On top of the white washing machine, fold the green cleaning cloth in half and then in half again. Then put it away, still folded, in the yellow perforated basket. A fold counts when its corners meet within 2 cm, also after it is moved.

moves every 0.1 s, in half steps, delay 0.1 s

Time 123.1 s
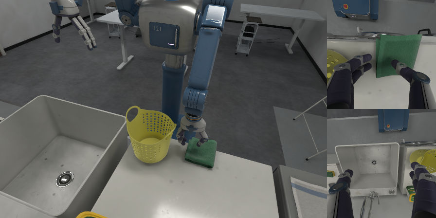C541 R421567413500600500595500469126t500425646i512574647m488574647e448494494 L534649367508600502595493468043t500531646i512470647m488470647e547529422

hold
hold
L503498503t500501500i500499500m500499500
L513500499t500513500i500487500m500487500
L524500496499500504500t500513500
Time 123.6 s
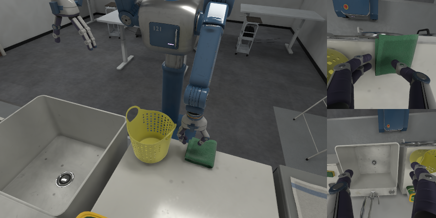C541 R421567412500600500595500469126t500425646i512574647m488574647e448494494 L534648367509600502595493468044t500531646i512470647m488470647e547528423

L534506492499500507500
L537510489499500507500
L537516489497500506500
L534518492497500506500
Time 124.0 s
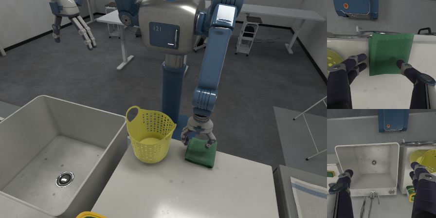C541 R421567413500600500595500469126t500425646i512574647m488574647e448494494 L540649365504600502595496468068t500543646i512458647m488458647e554529420

L527522496497500506500
L520524497
L514524500
L507522501
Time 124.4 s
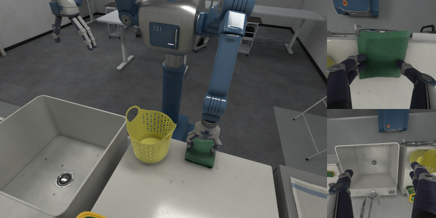C541 R421567413500600500595500469126t500425646i512574647m488574647e448494494 L545654363500600500595500468069t500544645i512458647m488457647e560532418

L503518503
L504514504
L504508504i500499500
Lt500501500
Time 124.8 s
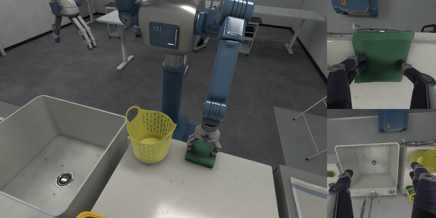C541 R421567413500600500595500469126t500425646i512574647m488574647e448494494 L546658363500600500595500468069t500543645i512458647m488457647e560535417

hold
hold
L504504507
L506504511
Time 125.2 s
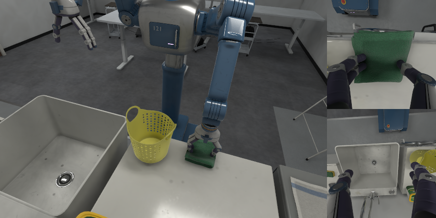C541 R421567413500600500595500469126t500425646i512574647m488574647e448494494 L546658363500600500595500468069t500543645i512458646m488457646e560535417

L508504514i500498500m500499500
L508504514t500502500
L507504516
L507504516
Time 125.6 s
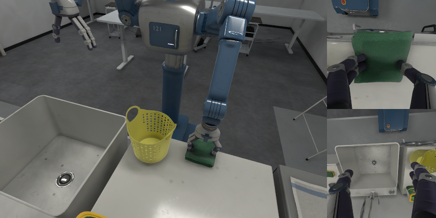C541 R421567413500600500595500469126t500425646i512574647m488574647e448494494 L546658364500600500595500468069t500544645i512457646m488457646e561534417

L507504513i500498501
L507502510
L507490507500498497500m500499501
L506476506499494496500
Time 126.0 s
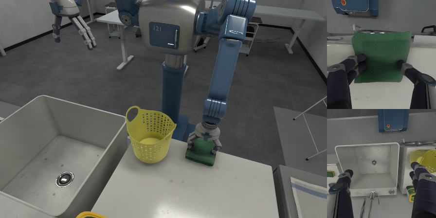C541 R421567413500600500595500469126t500425646i512574647m488574647e448494494 L546658365500600500595500468069t500544645i512457647m488457646e561534417

L503462506496488490500
L503454506494480486500t500500501
L503458508490472484500t500497500i500501500m500502500
L501468510489464483500t500493499i500505499m500504499
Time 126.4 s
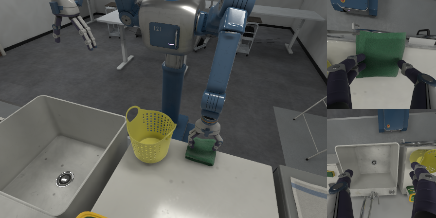C541 R421567412500600501595500469126t500425646i512574647m488574647e448494494 L547652365505600498597494476072t500545646i512456647m488456647e560528420

L501476513489460483500t500498500i500501500m500501500
L501480513489460483500t500502500m500499500
L503484514487460484500
L503488514484460487500
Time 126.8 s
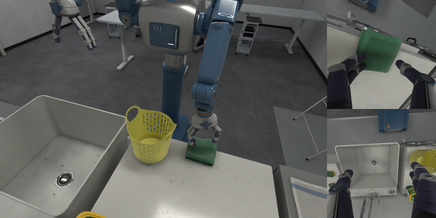C541 R421567413500600500595500469126t500425646i512574647m488574647e448494494 L547646367518598493598482504067t500542645i512458647m488458647e553524424

L503492514482460496500
L503494514477462503500
L504496516476462504500
L506496517476462504500
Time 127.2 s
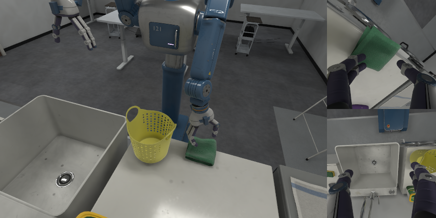C541 R421567413500600500595500469126t500425646i512574647m488574647e448494494 L546645369525596487592481533069t500544645i512457647m488457647e549521426

L503496517476462504500
L501498518475462506500
L504500518475462508500
L507502518477464514500
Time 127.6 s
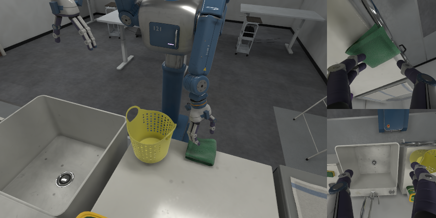C541 R421567413500600500595500469126t500425646i512574647m488574647e448494494 L546644372526594477580492559069t500544645i512457647m488457647e546519429

L507504518479466518500
L508506520479468521500
L507510521477468523500
L506512523476468524500
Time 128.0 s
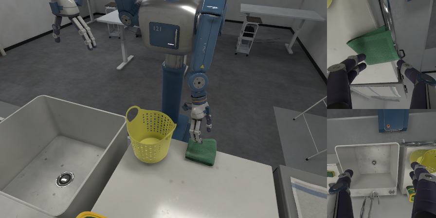C541 R421567413500600500595500469126t500425646i512574647m488574647e448494494 L547645374523593470566508575070t500544645i512457647m488457647e547517431

L506514523476468524500
L504514521477472523500
L503512517486482514500
L503506511494492506500
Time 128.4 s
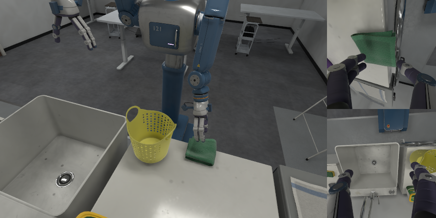C541 R421567413500600500595500469126t500425646i512574647m488574647e448494494 L547646376515590459544531584070t500544645i512457647m488457647e550517430

hold
hold
hold
hold
L503512506486498500500t500511500i500489500m500489500
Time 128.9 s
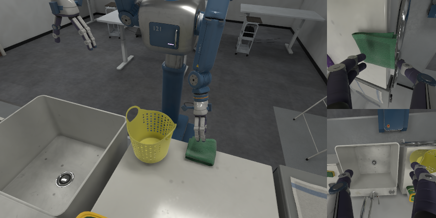C541 R421567413500600500595500469126t500425646i512574647m488574647e448494494 L547647377514589456538536585070t500544645i512457647m488457647e550517430

L500524506473496501500
L497534506470496501500i500491499
L497536506472496503500
L500534506479498504500
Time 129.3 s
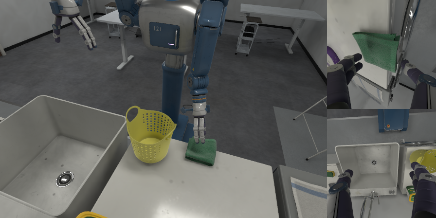C541 R421567413500600500595500469126t500425646i512574647m488574647e448494494 L546651377514582445536548580089t500554646i512447647m488448647e544523427

L500530506487500504500
L501526504493500504500
L503522506494500503500
L503520506496500501500
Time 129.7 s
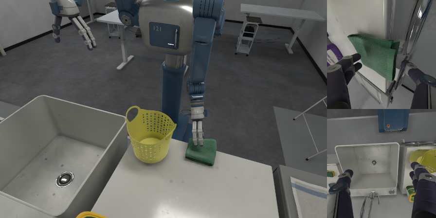C541 R421567412500600500595500469126t500425646i512574647m488574647e448494494 L546658377512576436534557575091t500555645i512446646m488447647e540532422

L501516504496500501500
L499510496
L497506489
L496500482
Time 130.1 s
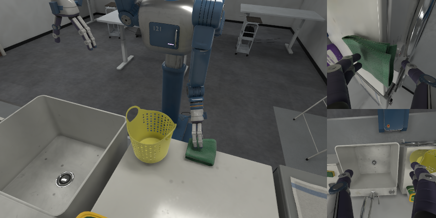C541 R421567413500600500595500469126t500425646i512574647m488574647e448494494 L546662377511574434533560573091t500555645i512446646m488447647e540536420

L496498482
L494498483
L494496486
L497488489
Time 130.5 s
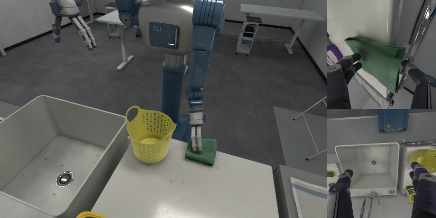C541 R421567413500600500595500469126t500425646i512574647m488574647e448494494 L544662372511574434533560573091t500555645i512446646m488447647e540537420

L499480493
L500478497
L500478500
L500476497501500499500
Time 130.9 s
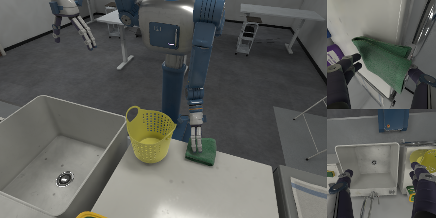C541 R421567412500600500595500469126t500425646i512574647m488574647e448494494 L544659370511574434533560573091t500555645i512446646m488447647e540534421

L500476497503502500500
L500476494504502501500
L500478494504502501500
L499478493504502501500
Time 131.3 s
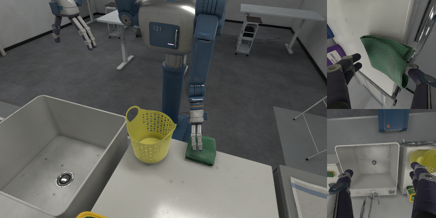C541 R421567413500600500595500469126t500425646i512574647m488574647e448494494 L543654368510576436533558574091t500555645i512446646m488447647e542529423

L499480496
hold
L501496501
hold
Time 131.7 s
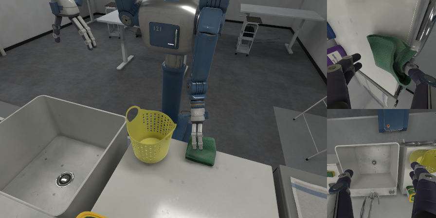C541 R421567413500600500595500469126t500425646i512574647m488574647e448494494 L542651367509577437534557575091t500555645i512446646m488447647e544526425

hold
hold
hold
L503498506
L503500506
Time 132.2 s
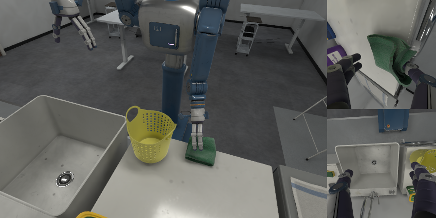C541 R421567413500600500595500469126t500425646i512574647m488574647e448494494 L542651366509577437534557575091t500555645i512446646m488447647e545526425

L504500504
hold
hold
hold
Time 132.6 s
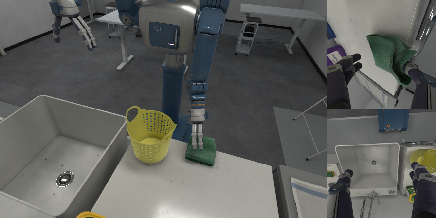C541 R421567413500600500595500469126t500425646i512574647m488574647e448494494 L543651367509577437534557575091t500555645i512446646m488447647e545526424

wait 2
L503500506503500500500t500492500i500506500m500504500
L504502507504500499500
L506504508504500499500t500494500i500506500m500504500
L504504507504500499500t500499500i500506500m500504500
L504502507504500499500i500506500m500504500
